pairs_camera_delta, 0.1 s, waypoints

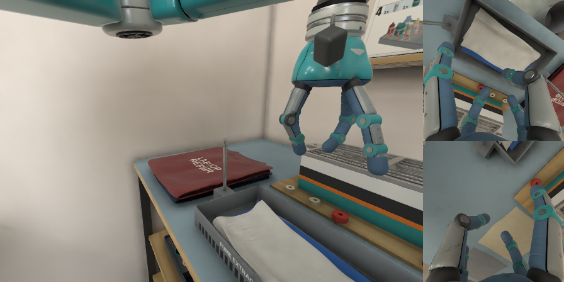R 330 55 110, 0 96 27, 90 -12 42, 29, tips 0 -17 123, 73 0 123, 0 26 123, -73 0 123. L 143 5 261, 0 97 25, -97 6 -24, 29, tips 0 26 123, 76 0 122, 0 -16 123, -41 0 123. Base. Head 39 15. Camera 272, 0 -97 -26

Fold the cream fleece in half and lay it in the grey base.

R: position x=+23 y=+15 z=-3 rotation rx=-0.1 ry=+0.2 rz=+0.1 thumb thumb_x=+0 thumb_y=+0 thumb_z=+0 index index_x=-1 index_y=+0 index_z=+0 middle middle_x=+0 middle_y=+0 middle_z=+0 ring ring_x=+0 ring_y=+0 ring_z=+0 | L: position x=+12 y=+2 z=-3 rotation rx=+0.1 ry=-0.1 rz=+0.3 grip=-1 thumb thumb_x=+0 thumb_y=+0 thumb_z=+0 index index_x=+0 index_y=+0 index_z=+0 middle middle_x=+0 middle_y=+0 middle_z=+0 ring ring_x=+0 ring_y=+0 ring_z=+0 | base forward=+0 left=+0 turn_left=+0.0
